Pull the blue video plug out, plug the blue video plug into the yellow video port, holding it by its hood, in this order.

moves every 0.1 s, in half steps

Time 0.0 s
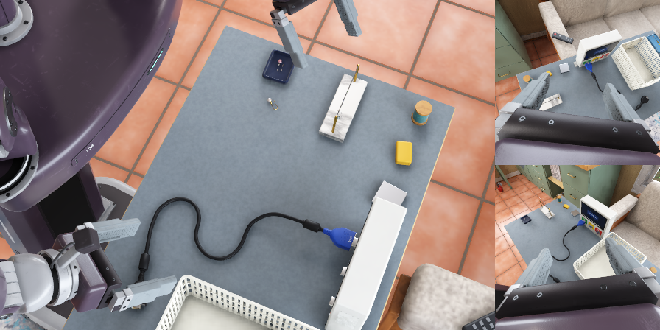C564 R468757345575554539552488416094e423659308 L532754426540571442417500444094e493645453

R496502496 L496502496
B495499500
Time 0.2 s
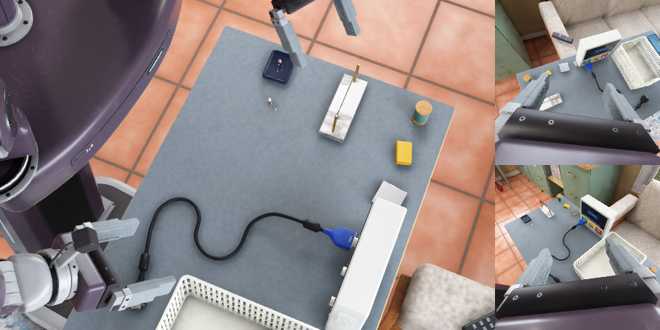C564 R468756345575554539552488416094e423660308 L532754426540571442417500444094e493645453

B482498500
B467496500
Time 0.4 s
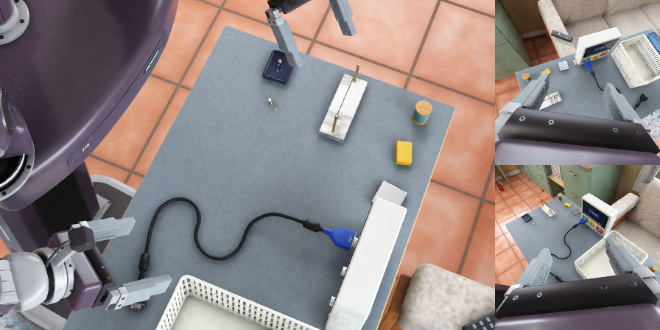C564 R465757346574554539552489416094e420659309 L529755427539571442417499444094e490645454

B458494499
B457494499
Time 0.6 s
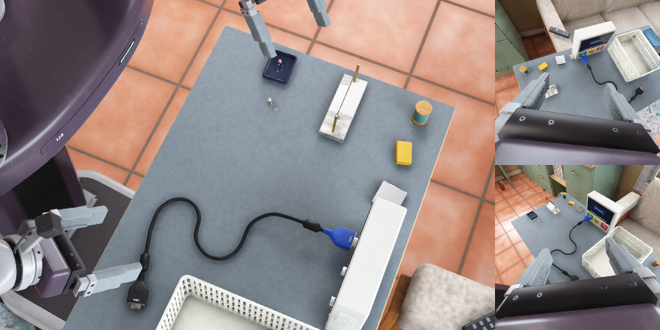C564 R453756351575554538552488415094e410659312 L517754432539571441417500444094e481644458

R494500494 B463495500
B477497500
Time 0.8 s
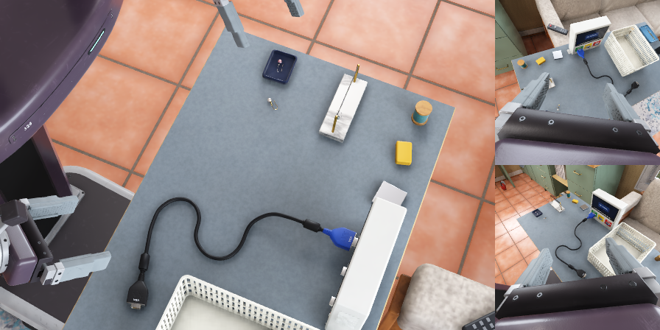C564 R445756354575554538552488415094e403659316 L509753435540570441417500444094e473645461

hold
hold
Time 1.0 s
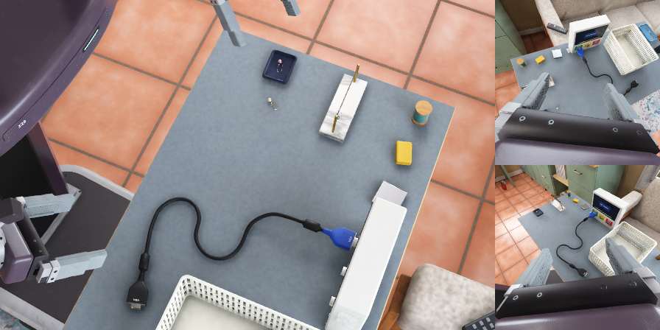C564 R445756354575554539552488415094e401659317 L510754435540571441417500444094e471645461

hold
hold
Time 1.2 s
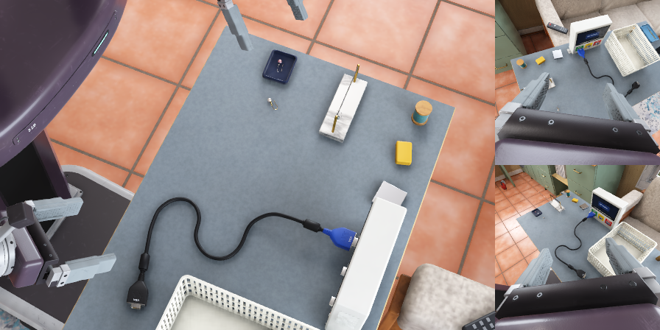C564 R447757353575554539552489415094e402659316 L512754434539571442417500444094e472645461

hold
hold
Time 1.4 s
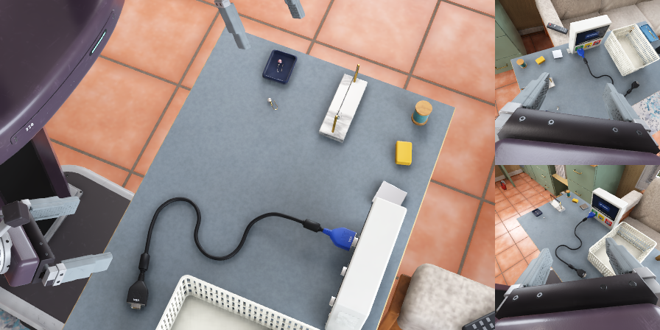C564 R446756353575554539552488415094e401659316 L510754435539571441417500444094e471645461

hold
hold
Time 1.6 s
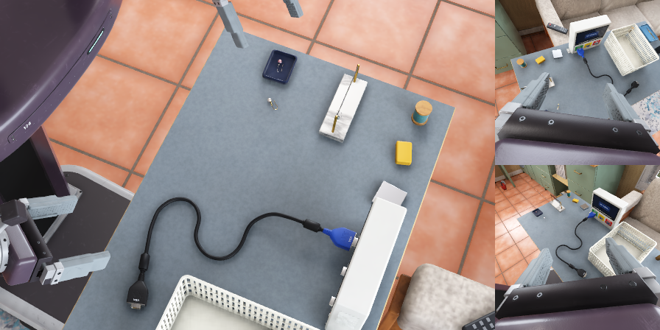C564 R446756353575554539552488415094e401659316 L510754435539571441417500444094e471645461

R511506497497504500466 L500504494
R524508502494510500500
